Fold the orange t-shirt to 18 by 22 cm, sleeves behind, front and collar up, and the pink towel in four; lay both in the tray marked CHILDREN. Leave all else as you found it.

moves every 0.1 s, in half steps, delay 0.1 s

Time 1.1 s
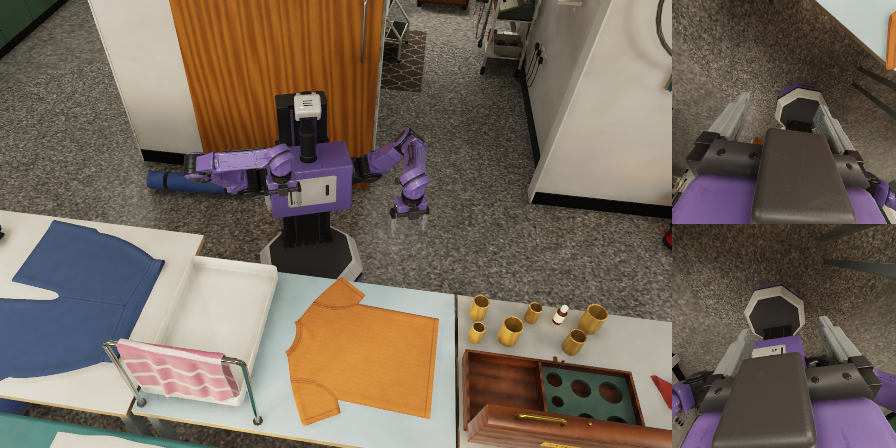C547 R458820569500600500402500481094e383795592 L563818541500600500402500481094e569790620

hold
R500498500 L500498500
R500490500e500490500 L500490500e500490500
R500480500e500480500 L500480500e500480500
R500466500e500466500 L500466500e500466500
R500456500e500456500 L498456501e500456500
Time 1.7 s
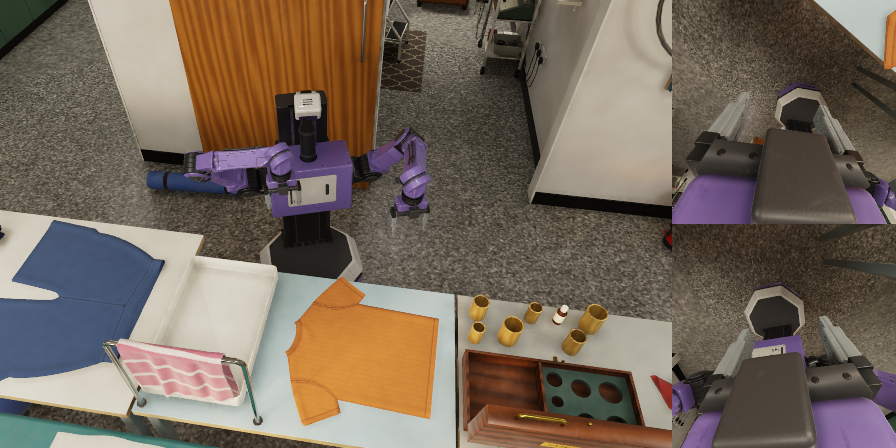C547 R458818569500600500402500481094e383794592 L563815541500600500402500481094e569789620

R500446500e501448502 L500446500e497448500
R500436500e504442505 L500436500e495444497
R498436501e503442503 L500436500e495444497
R498438501e503442503 L500438500e496444498
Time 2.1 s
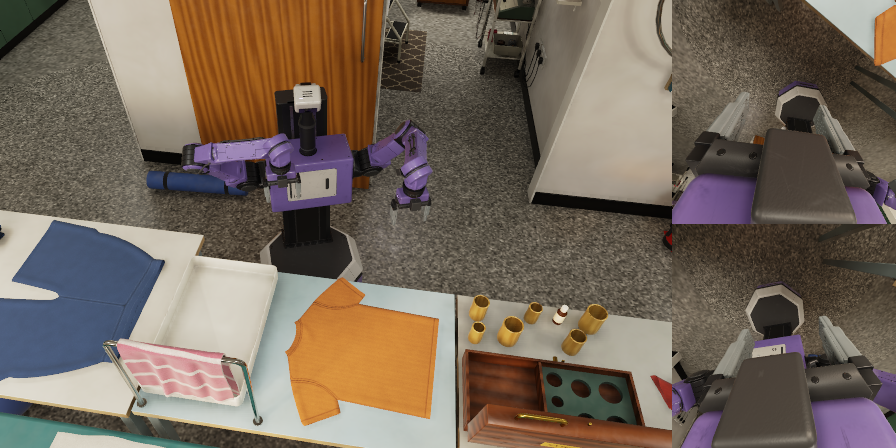C547 R458807569500600500402500481094e384783592 L563805541500600500402500481094e568779620

R500444500e501444502 L500444500e499446498
R500448500e500446500 L500448500e501446502
R500448500e500448500 L500448500e501446502
R500448500e500448500 L500446500e500446500
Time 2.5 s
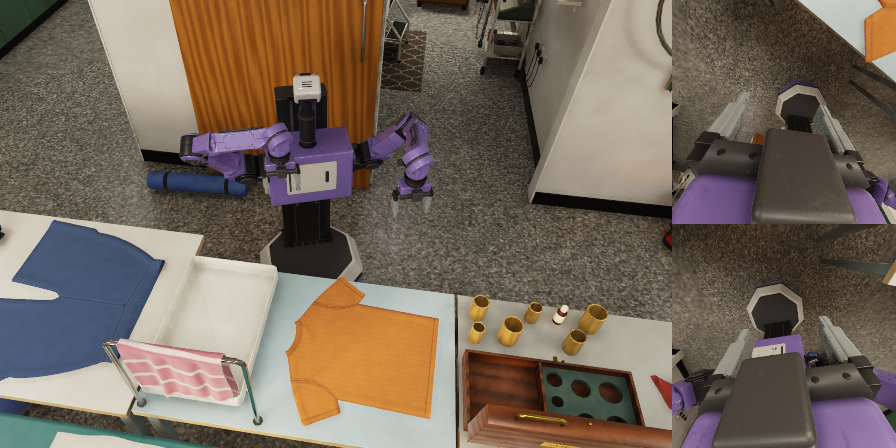C547 R458798569500600500402500481094e384774593 L563795541500600500402500481094e568769620

R500448500e500448500 L500446500e500448500
R500446500e500446500 L500446500e500448500
R500448500e500448500 L500448500e501448502
R500446500e500446500 L500446500e500446500
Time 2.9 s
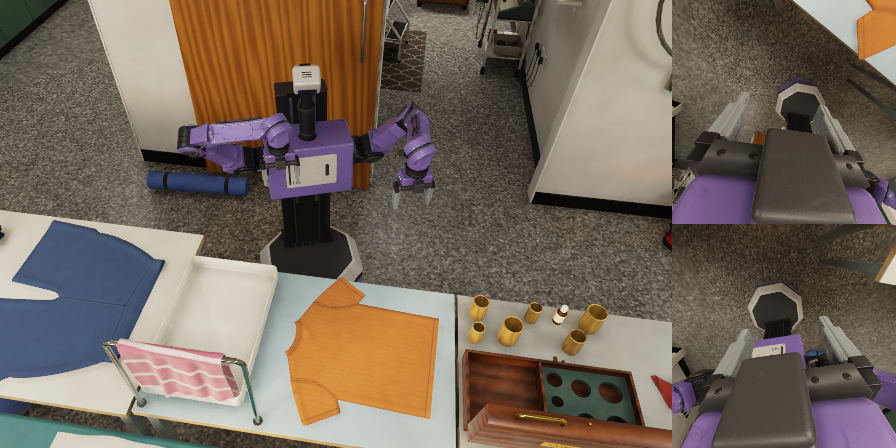C547 R458790569500600500402500481094e384767593 L563787541500600500402500481094e568763620

R500448500e499448498 L500448500e501446502
R500446500e500446500 L500446500e501446502
R500446500e500446500 L500446500e501446502
R500446500e500446500 L500446500e500446500
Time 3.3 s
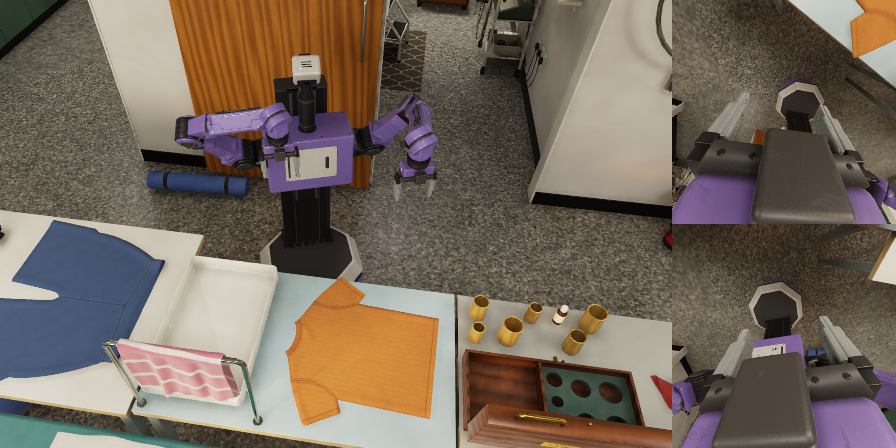C547 R458780569500600500402500481094e384755593 L563777541500600500402500481094e568751620

R501448502e500446500 L500448500e501446502
R500446500e500446500 L498446501e500446500
R500446500e500446500 L498446501e500446500
R500446500e500448500 L500446500e500446500
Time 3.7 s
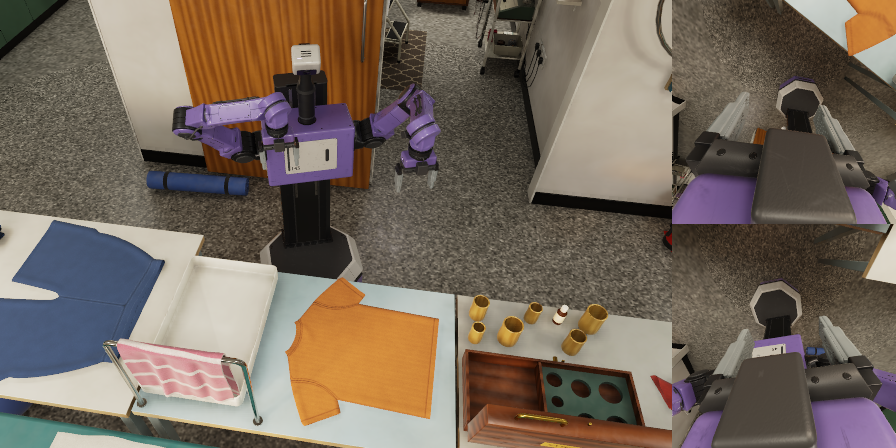C547 R458770569500600500402500481094e384746593 L563768541500600500402500481094e568742620

R498446501e500448500 L500446500e500446500
R500446500e500448500 L500446500e500446500
R500450500e499448498 L500450500e503448500
R500458500e496452495 L500458500e508448503
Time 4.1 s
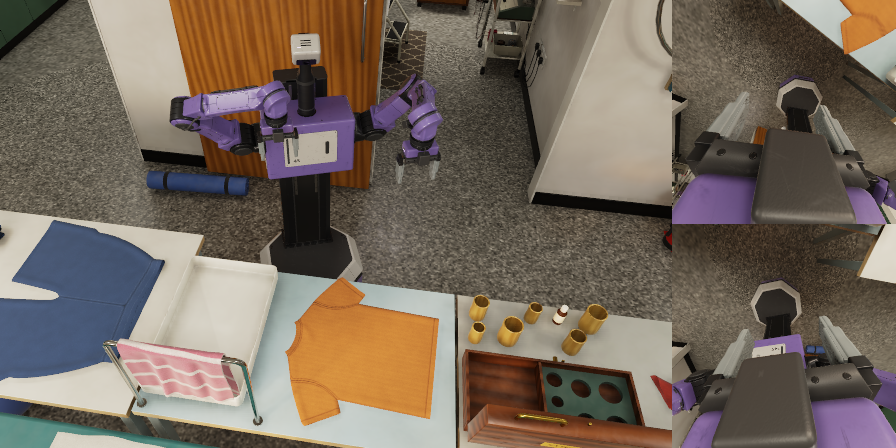C547 R458762569500600500402500481094e384740593 L563760541500600500402500481094e568735620

R500470500e496464495 L500470500e508460503
R500482500e497478497 L500482500e505474503
L500492500
hold
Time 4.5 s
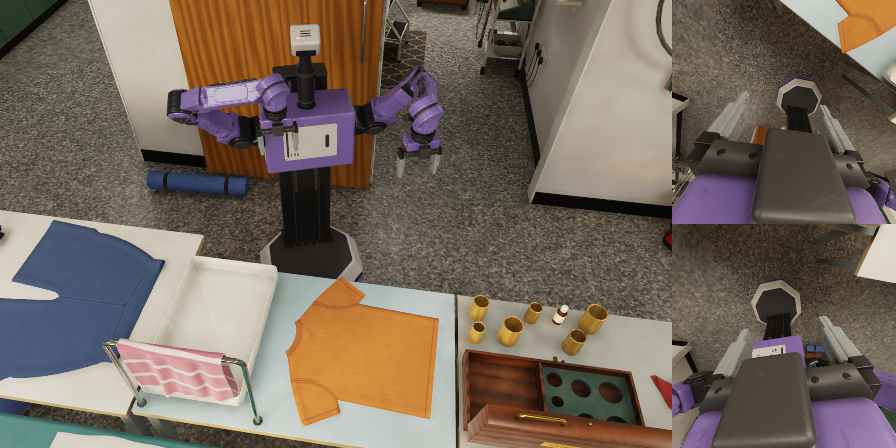C547 R458758569500600500402500481094e383732592 L563755541500600500402500481094e570728620

hold
B500500501
B502500506
B506500515
B511500526
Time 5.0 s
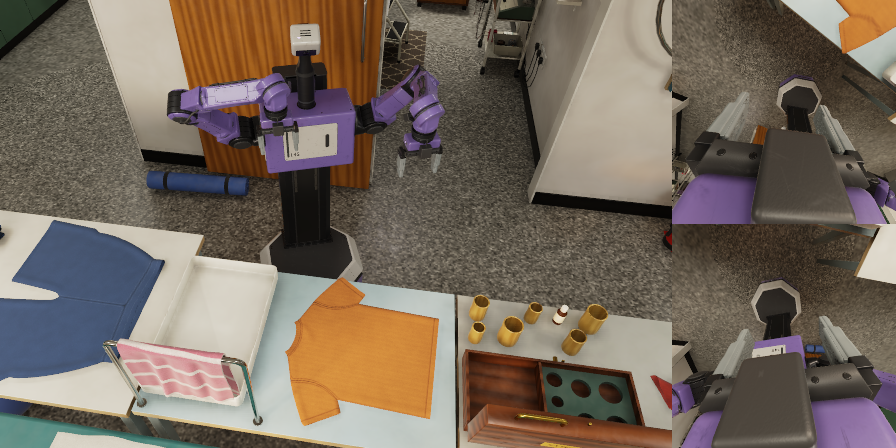C547 R459757569500600500402500480094e383732591 L564755542500600500402500480094e570728620

L504502499 B515500536
B518501545
R504500499 B522501554
L503498503 B525501562
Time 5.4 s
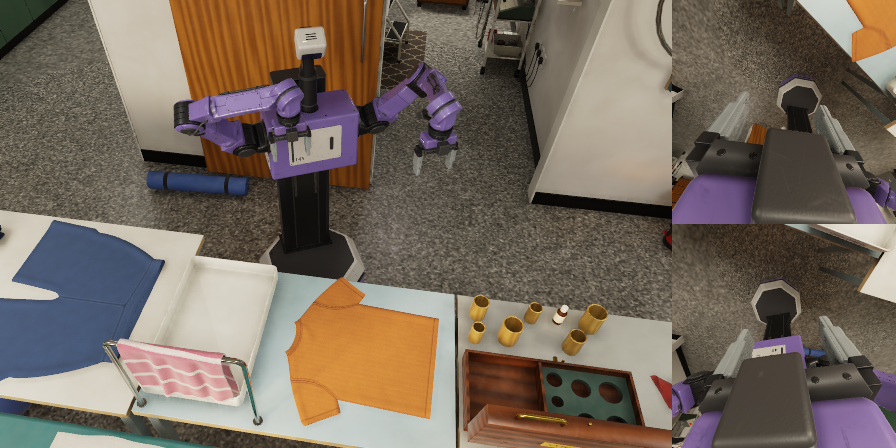C547 R473757560500600500406500467094e395732572 L581755547500600500405500467094e576728626

B528502568
B530502575
B532502578
B533503581
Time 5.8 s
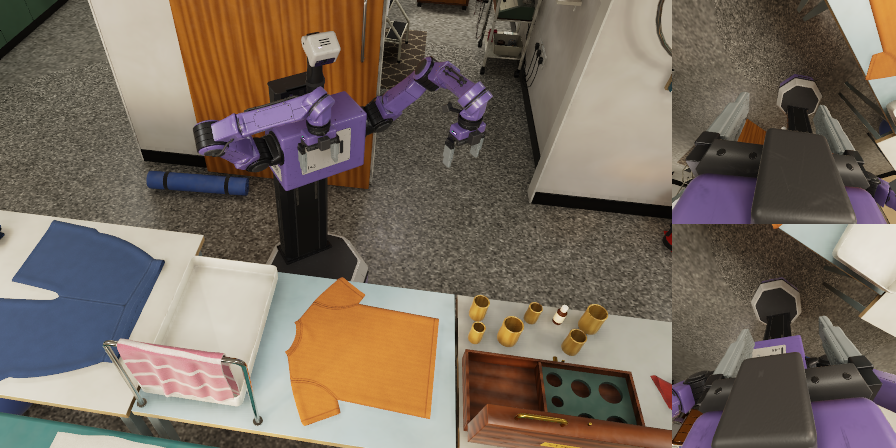C547 R497758550500600500414500448094e419732545 L605755560500600500414500448094e584728637

L501500502 B534503584
B534503584
B534503581
B533503580
